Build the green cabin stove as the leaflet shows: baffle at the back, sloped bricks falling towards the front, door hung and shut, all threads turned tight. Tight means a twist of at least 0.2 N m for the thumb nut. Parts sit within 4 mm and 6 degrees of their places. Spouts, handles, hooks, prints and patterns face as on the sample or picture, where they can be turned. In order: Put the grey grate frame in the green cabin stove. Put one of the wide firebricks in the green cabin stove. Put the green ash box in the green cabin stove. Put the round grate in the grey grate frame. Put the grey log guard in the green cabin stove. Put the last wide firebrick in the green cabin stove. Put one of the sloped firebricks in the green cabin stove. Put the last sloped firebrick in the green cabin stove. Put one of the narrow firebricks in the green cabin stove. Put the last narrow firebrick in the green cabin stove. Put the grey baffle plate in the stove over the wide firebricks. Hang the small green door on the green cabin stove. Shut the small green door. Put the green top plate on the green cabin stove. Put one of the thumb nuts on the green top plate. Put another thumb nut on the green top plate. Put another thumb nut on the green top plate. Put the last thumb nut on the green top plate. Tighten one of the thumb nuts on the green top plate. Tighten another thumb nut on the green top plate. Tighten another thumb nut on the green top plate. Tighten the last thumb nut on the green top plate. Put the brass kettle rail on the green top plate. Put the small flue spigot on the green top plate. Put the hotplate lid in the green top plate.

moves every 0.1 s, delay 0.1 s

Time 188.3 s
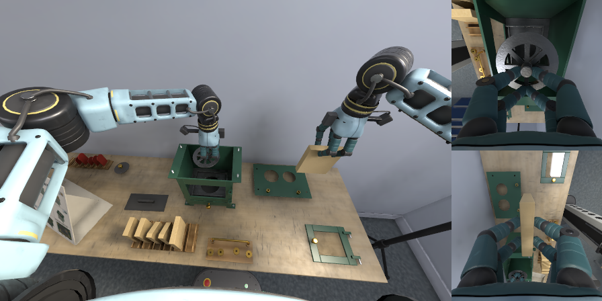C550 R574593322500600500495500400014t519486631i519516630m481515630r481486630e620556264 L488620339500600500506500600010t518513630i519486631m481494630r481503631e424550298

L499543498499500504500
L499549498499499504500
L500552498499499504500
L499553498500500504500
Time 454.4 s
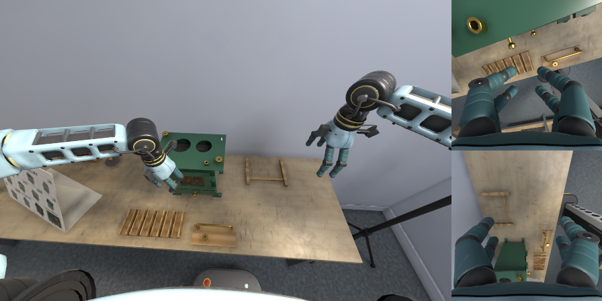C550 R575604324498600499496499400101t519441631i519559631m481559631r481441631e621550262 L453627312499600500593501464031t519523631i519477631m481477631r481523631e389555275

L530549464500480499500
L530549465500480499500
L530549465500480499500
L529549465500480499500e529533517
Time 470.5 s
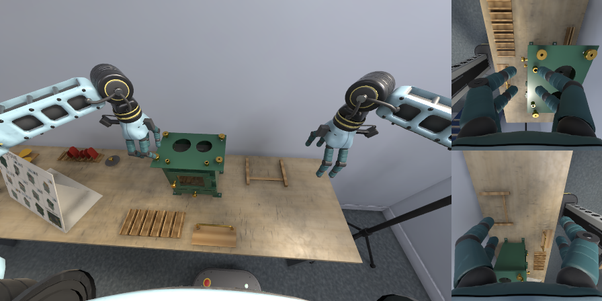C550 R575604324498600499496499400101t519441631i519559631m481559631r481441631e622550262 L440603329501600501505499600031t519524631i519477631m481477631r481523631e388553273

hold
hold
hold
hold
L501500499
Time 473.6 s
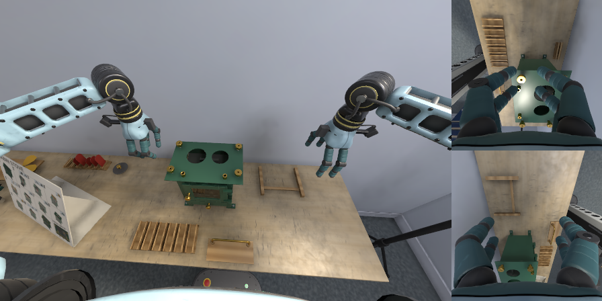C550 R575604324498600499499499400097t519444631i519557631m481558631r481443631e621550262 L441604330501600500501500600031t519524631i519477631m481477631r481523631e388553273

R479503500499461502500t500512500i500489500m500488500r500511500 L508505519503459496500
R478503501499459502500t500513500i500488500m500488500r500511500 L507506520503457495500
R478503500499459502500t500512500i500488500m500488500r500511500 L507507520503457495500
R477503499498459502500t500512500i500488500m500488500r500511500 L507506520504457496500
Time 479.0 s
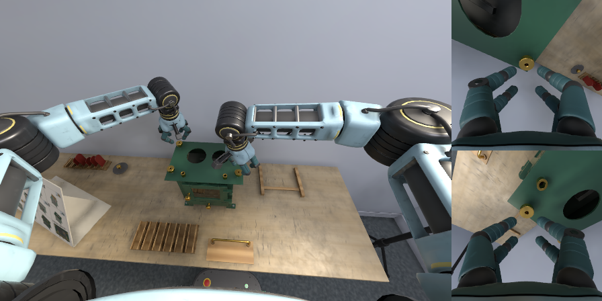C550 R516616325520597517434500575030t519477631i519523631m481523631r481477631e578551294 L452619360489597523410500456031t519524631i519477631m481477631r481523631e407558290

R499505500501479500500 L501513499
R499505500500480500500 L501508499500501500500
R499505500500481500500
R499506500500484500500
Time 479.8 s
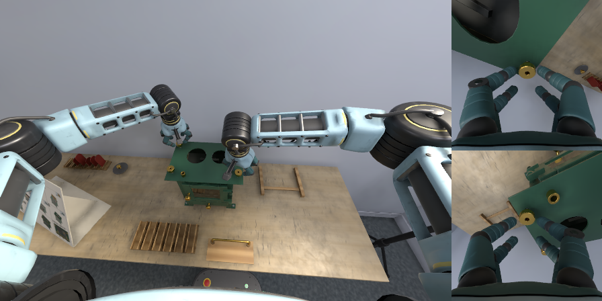C550 R515621326512597523411501545030t519477631i519523631m481523631r481477631e581552293 L452623360489597523409500458031t519524631i519477631m481477631r481523631e407561290

hold
hold
hold
R501500499500501500500t500504500i500495500m500495500r500505500 Lt500495500i500504500m500505500r500496500
R501500499500503500500 L501500499500502500500
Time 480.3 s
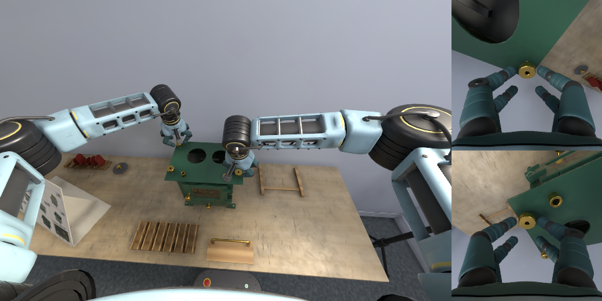C550 R515623326512597523410500544030t519477631i519523631m481523631r481477631e581554294 L452623360489597523409500458031t519523631i519477631m481477631r481523631e407561290

R501500498500507500500t500504500i500495500m500495500r500505500 L501500499500507500500t500495500
R502500498500514500500t500504500i500495500m500495500r500505500 L502500499500514500500t500495500i500504500m500505500r500496500
R503499497500526500500t500502500i500495499m500496499r500504499 L504499500500526500500t500501500i500504500r500496500
R505499496500538500500t500509497i500483494m500484494r500516494 L506499500500538500500t500501500
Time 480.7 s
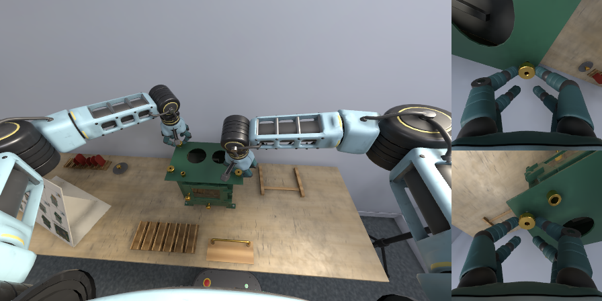C550 R515624326514597522414501551021t519481631i519519631m481518631r481482631e580554294 L453624360491597524406500465022t519519631i519480631m481482631r481519631e406561290

R506499494501551500500t500517492i500472485m500474486r500526486 L507499500500552500500t500490496i500512495m500512495r500488495e491497494
R506500493501561500500t500519491i500470484m500475486r500526486 L508499498500561500500t500480492i500525488m500524488r500477488
R504499491501567500500t500518493i500471486m500484492r500516492 L508499496501567500500t500477489i500531483m500529483r500472484
R503499490500569500500t500516494i500474488m500487494r500513494 L509498495501569500500t500480491i500529485m500519489r500482490
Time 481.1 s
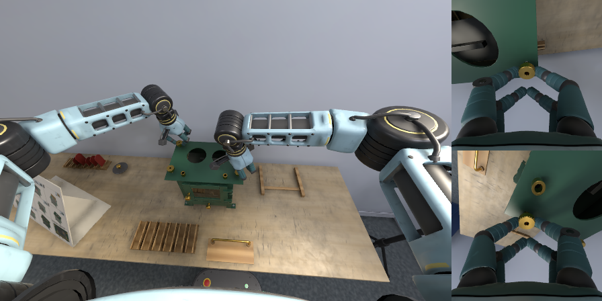C550 R517623324523597512453500588017t519483630i519517631m481505626r481494626e576555295 L455623360505597524402500519018t519517630i519483630m481493627r481508627e404560288

R501499490500570500500i500475489 L508498493501570500500t500481493i500527487m500515492r500485493
R499499490500570500500t500515494i500477489m500489494r500511494 L507498492500570500500t500483494i500526488m500513493r500487494
R497499491501570500500t500514495i500478491m500490495r500510495 L505498490500570500500t500484494i500525489m500512494r500488494
R496499492501570500500t500513496i500480492m500492496r500509496 L503499490500570500500t500485494i500523490m500511495r500490495
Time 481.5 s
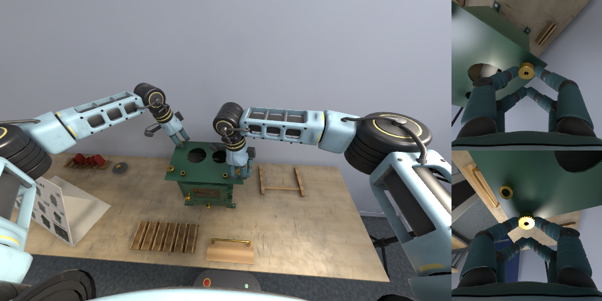C550 R517623320523597488543500590017t519483630i519517631m481505627r481494627e574559295 L458623358523597511456500590018t519516631i519482631m481495627r481506627e403561287

R495499493501569500500t500512496i500481492m500493496r500508496 L501499489501570499500t500487495i500520491m500508496r500493496
R494499494500569500500i500482493m500494497r500507497 L500499489501570499500t499488496i500518493m500506497r500495498
R493499496500570500500t500511497i500483494m500495498r500505498 L498499490500570500500t499490497i500516494m500505498r500496499
R492500498500570500500t500510497i500484494m500496498 L496499491500570500500i500515494m500504498r500497499
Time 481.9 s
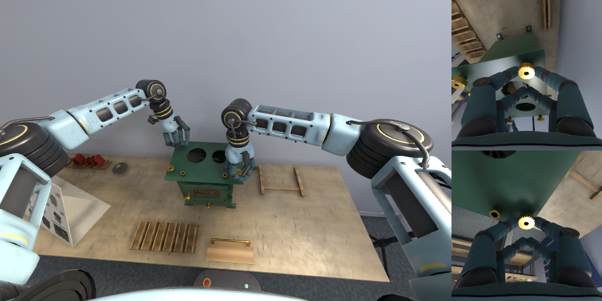C550 R514623318508597475596500529018t519483631i519517631m481506627r481494627e576562294 L458623354525596490537500593018t519517631i519482631m481494627r481506627e408563291

R492500500500570500500i500485495r500504499 L495499492501570500500t500490497i500514495m500503499r500497499
R493500502500570500500t500508497i500486495m500498499r500502499 L494499493501570500500t500491497i500513495m500502499r500498499
R494499503500570500500t500507498i500488496m500499500r500501500 L492499495501570500500t500492498i500512496m500501500r500499500
R495500505500570500500t500506498i500489496m500500501r500500499e521498492 L492499497500570501500i500511497m500500499r500501500e522493508
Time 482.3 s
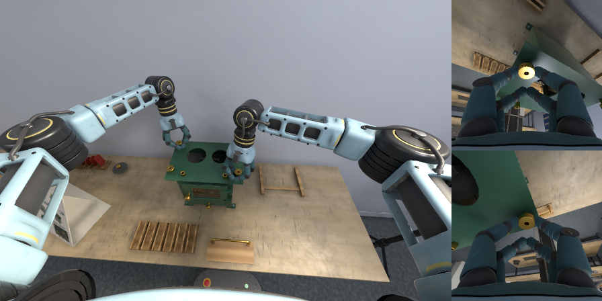C550 R511623318487597478586499449018t518483631i519517631m481506628r481493628e583564292 L456623352510597476594499535019t518517631i519482631m481494628r481507627e417563295

R496500506500570501500r500499500 L492499499500570501500t500493498i500510497m500499500e517492506
R497500507500570501500t500506498i500490497m500501500 L492499501500570501500i500509497r500501500
R499500507500570500500i500491497 L492499503500570500500t500494498i500508497m500498501r500502501
R501500508500570500500t500505498 L493499505500570500500
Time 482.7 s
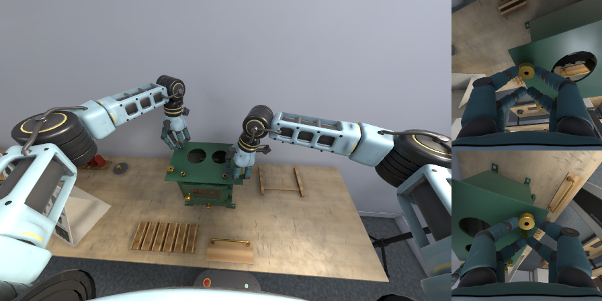C550 R509624321475597495519500402019t518482631i519518632m481508629r481492628e590564290 L452624352488597477589500454019t518517631i519482631m481493628r481508628e422561298

R503500507500570500500 L495499506500570500500
R504499507500570500500t501507498i500489496m500499500r500501500 L496499507500570500500i500509497
R506499506501570500500t501508498i500487495m500496499r500503499 L498499507500569500500
R507500505501568500500t501509497i500485494m500495498r500505498 L500499508500568500500i500510497m500501500r500499500
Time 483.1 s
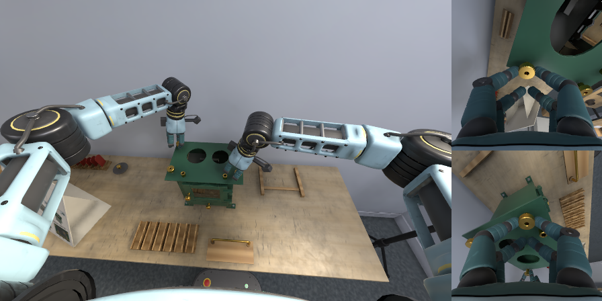C550 R509624324478597513449500414019t518482631i519518632m481508628r481492628e592563289 L450624355476597491535500406019t518518631i519482631m481491628r481510629e420559297

R507500503501563500500r500504498 L502500507500563500500t500493497r500499499
R507500501500554500500t500507498i499486495m500498499r500502499e486501506 L503500505500554500500m500502499
R505500500500536500500t500506498i499488496m500499500r500501500e491499504 L503500503500535500500
Lt500491497i500512495m500503498r500497499
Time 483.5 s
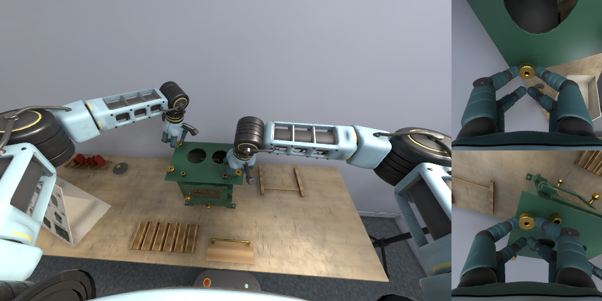C550 R512624327495597525402500478018t519483631i519518631m481507628r481493628e589563291 L450624358477597511455500411019t519518631i519482631m481492628r481509628e414558295

Rm500500499r500501500 L502499499t500489497i500516494m500506498r500494498
Rt500506498i499489496m500500499r500500499 Lt500487496i500517493m500507497r500493497
Rr500499500
Rr500500499 L501499499t500489496i500515494m500505498r500495498
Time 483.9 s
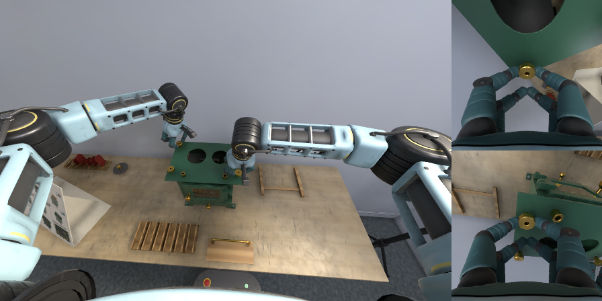C550 R513624327497597525401501488019t519483631i519518631m481507628r481493628e587563291 L451624358478597513447500415018t519517631i519483631m481494627r481507627e413557294

Rt500503499i500495498r500501500 Lt500494498i500508497m500502499r500498499
R501499498501498501500t500501500i500501500r500501500 L501498499501499500500t500501500i500501500m500499500r500501500
R501499498501493501500t500498500i500502500m500502500r500498500 L501498498501493500500t500502500i500498500m500498500r500502500
R499498498500485500500t500496500i500504500m500505501r500496501 L500498497500485500500t500504500i500496500m500496500r500504500
R497498498500473500500t500493500i500505500m500511502r500489502 L499497495500473500500t500506500i500493500m500489502r500509502
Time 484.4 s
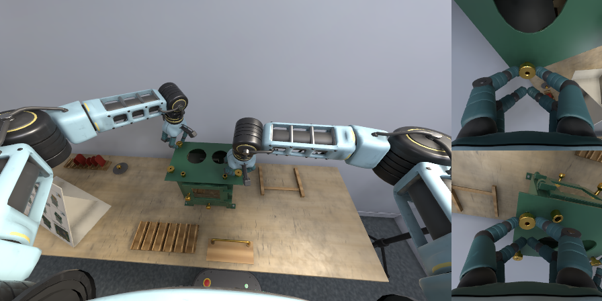C550 R513624326496597526401500483022t519481631i519520632m481508628r481492628e588563291 L451624358478597513451500413022t519520631i519481631m481493628r481509628e413557294

R496497498500461500500t500496500m500512502r500488502 L499497494500461500500i500495500m500487503r500511503
R495497496500449500500i500502500m500510502r500489502 L499497492500449500500t500502500i500498500m500488503r500511503
R495497495500440500500m500507501r500493501 L500497491500440500500m500492502r500508502
R495498493500435500500m500504501r500496501 L501498490500435500500m500495501r500505501
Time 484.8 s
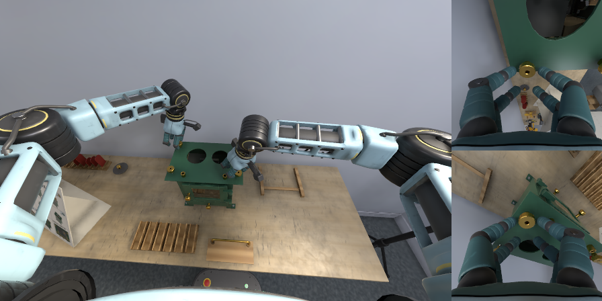C550 R510623325485597520421500439031t519477631i519524632m481520630r481480630e591563290 L450623356475597501498500400032t519525631i519476631m481481630r481519630e416558296

R496498492500433500500m500503501r500497501 L503499490500433500500
R497499491500432501500 L505499491500432500500r500502500
R498499490500431501500 L506499492499432500500
R500500490500431501500 L507499493499432500500
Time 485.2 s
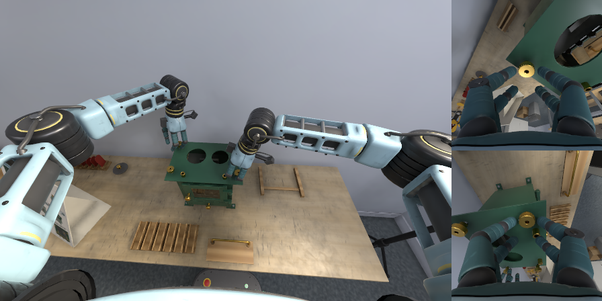C550 R509623323476597505478500402031t519477631i519524632m481523631r481477631e592563289 L451623353481597484563500422031t519524631i519476631m481477631r481523631e420560297

R502499490500431500500 L508499495500432500500
R504499491500431500500 L508499496500432501500
R505499492500431500500 L508499498500431500500
R507499493500431501500 L508499500500431500500e485502494
